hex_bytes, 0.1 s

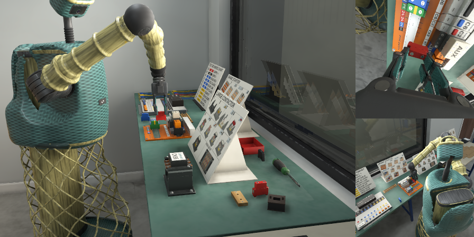R -101 431 1685, 3 98 -20, 99 0 15, 36. Base. Camera 565, -1 27 96, 100 3 0

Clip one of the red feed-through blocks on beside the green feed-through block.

8AF7A286F80480280DC3C800800800
